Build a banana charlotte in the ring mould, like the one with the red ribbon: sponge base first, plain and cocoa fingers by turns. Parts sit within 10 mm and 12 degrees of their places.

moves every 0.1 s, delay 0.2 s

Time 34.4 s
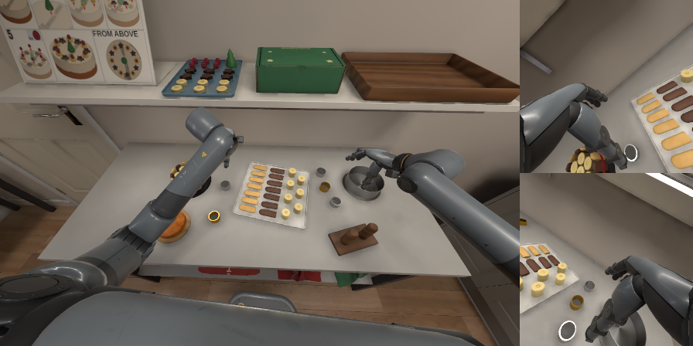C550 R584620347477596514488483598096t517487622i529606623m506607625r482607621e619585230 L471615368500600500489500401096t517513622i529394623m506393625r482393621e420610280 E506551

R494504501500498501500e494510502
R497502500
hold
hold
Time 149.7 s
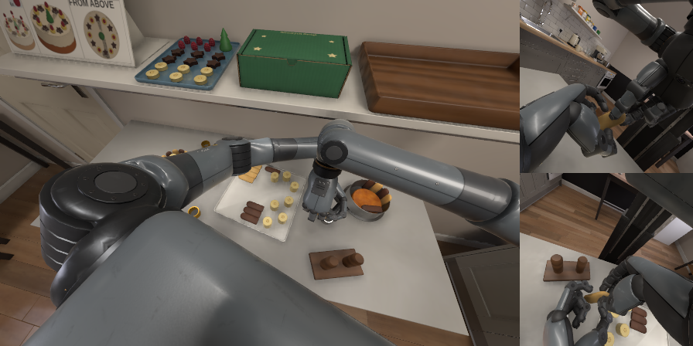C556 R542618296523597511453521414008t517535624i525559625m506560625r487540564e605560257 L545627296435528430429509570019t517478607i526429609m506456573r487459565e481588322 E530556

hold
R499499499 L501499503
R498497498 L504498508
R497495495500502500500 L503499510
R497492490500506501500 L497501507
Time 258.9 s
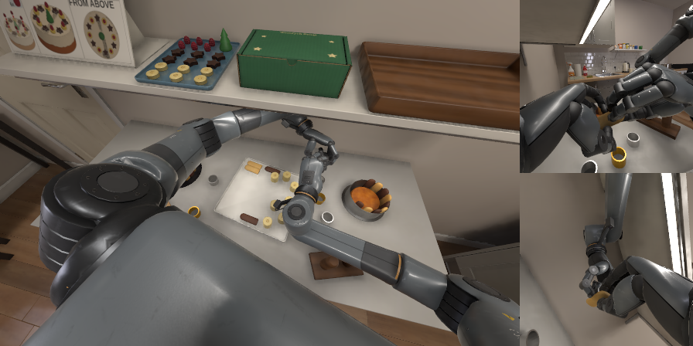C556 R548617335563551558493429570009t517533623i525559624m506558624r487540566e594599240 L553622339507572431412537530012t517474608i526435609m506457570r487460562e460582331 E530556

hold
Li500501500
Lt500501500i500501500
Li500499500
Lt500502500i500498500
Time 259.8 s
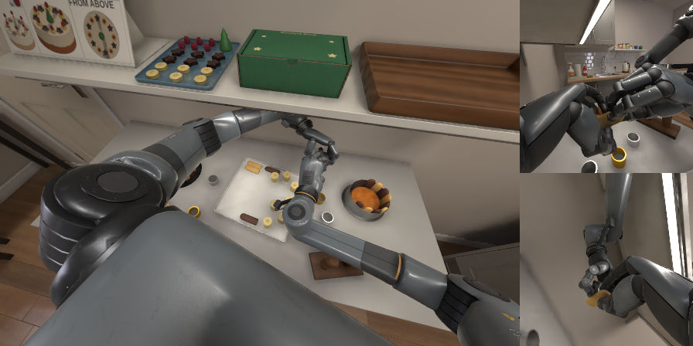C556 R548617335563551558493429570009t517533623i525559624m506558624r487540564e594599240 L553622339507572431412537530016t517477608i526432609m506457570r487460562e460582331 E530556

Li500498500m500500503r500500503
Li500499500m500500502r500500503
R499500499 L499498501m500500502
R498501497 L499494505
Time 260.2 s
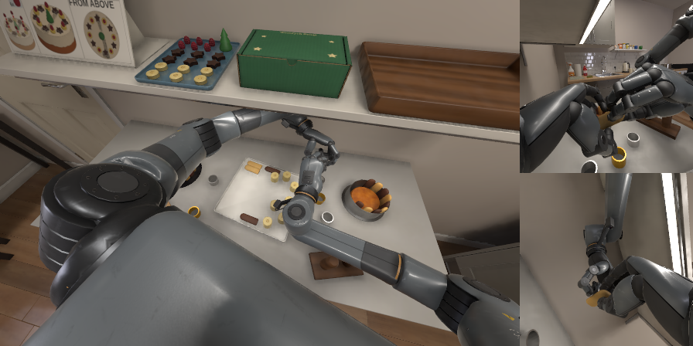C556 R548617335563551558493429570009t517533623i525559624m506558624r487540564e594599240 L553622339507572431412537530019t517478608i526429609m506457574r487460566e460582331 E530556

R499501492500501501500 L497493507
R500502488499504503500 L493495506
R508504487497510507500e495507495 L493498504
R520505490495517512500 L496499502
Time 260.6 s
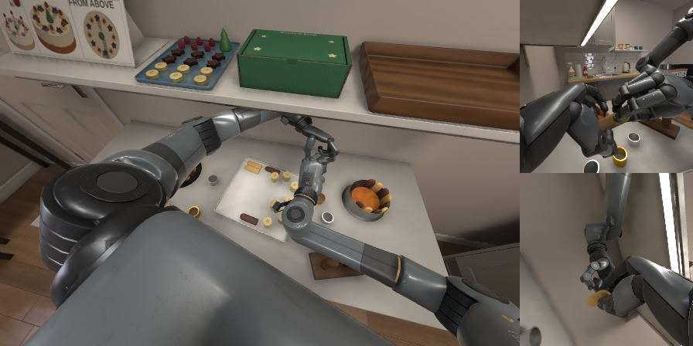C556 R548618331564554555498430571009t517533623i525559624m506558624r487540564e593600239 L551620342507572431412537529019t517478608i526429609m506457575r487460567e459581332 E530556

R530507493495522515500
R535508494496525518500
R537509493497526519500 L494507495
R537509492499526519500e488511493 L481518488
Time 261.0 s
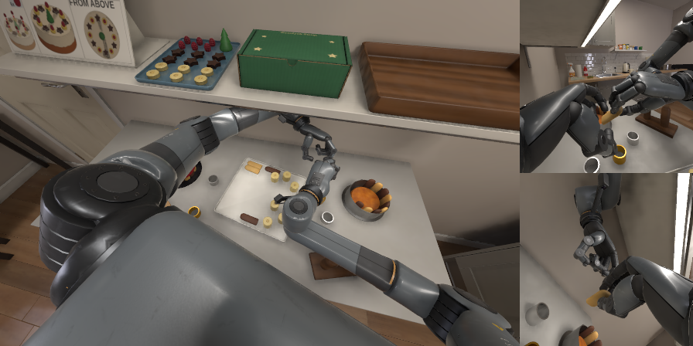C556 R559621328563570533532437571009t517533623i525559624m506558624r487540564e588605235 L551620342507572431412538529019t517478608i526429609m506457575r487460567e459580332 E530556

R536508491502526519500e484513490 L469526482
R535508491504526519500e472520485 L466527480
R536509491506526518500e463523483 L465527479501502500500
R535509491507524515500e467518488 L467525479503506500500
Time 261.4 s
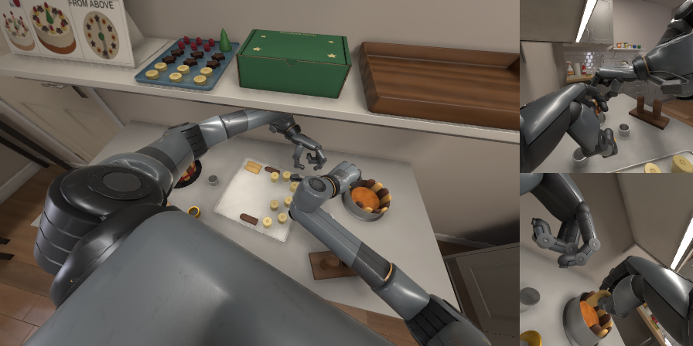C556 R576626323546588511577455545009t517534623i525559624m506558624r487540564e580612230 L538631334507572431412537530019t517478608i526429609m506457575r487460567e446585329 E530556

R528507492507519511500e480509494 L468522479507513500500
R518505495505512507500 L469520479512522499500
R509502498502506503500 L469518478516529497500
L468517477517532496500
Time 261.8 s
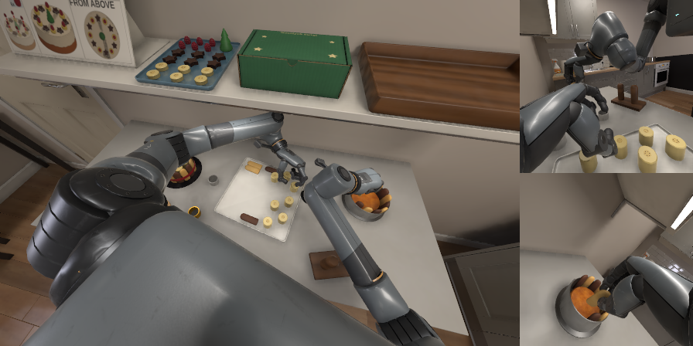C556 R586629320534594509591465521009t517534623i525559624m506558624r487540564e571617227 L523641326493581442423533555019t517478608i526429609m506457575r487460567e438587326 E530556

L467515477517533494500e490493501
L467513477517534491500e486492500
L466512477515534489500e482492498
R500500500 L465511477513533488500
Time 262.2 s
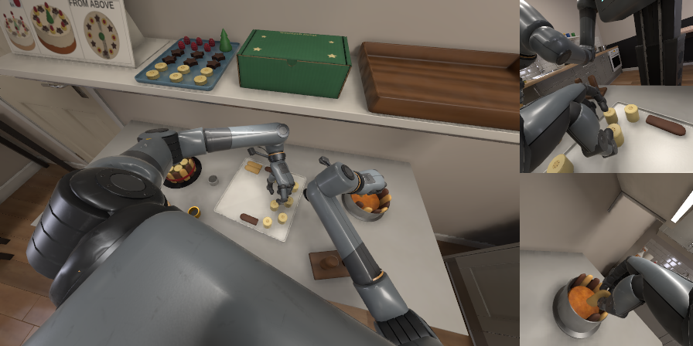C556 R586629320534594508591465520009t517534623i525559624m506558624r487540564e570617227 L509648318481593468458522588019t517478608i526429609m506457575r487460567e433584326 E530556

Rt501503499i500499500r500501499 L466509478511532486500
L467507479509530486500
L474505484507524489500
L484503490504515493500
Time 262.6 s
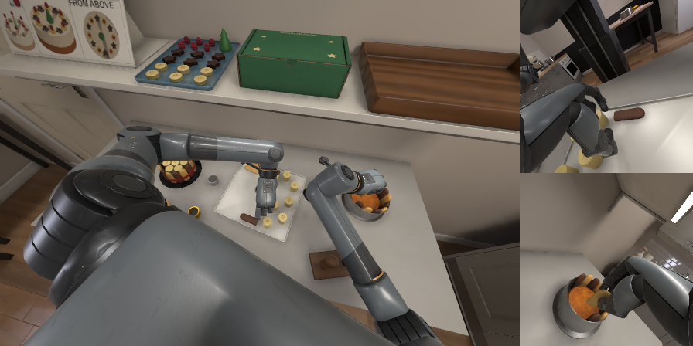C556 R586629320534594508591465520008t517534623i525560625m506558624r487541563e570617227 L493653308494600494512507599019t517478608i526429609m506457575r487460567e422581323 E530556

L493501495501507496500
hold
hold
hold
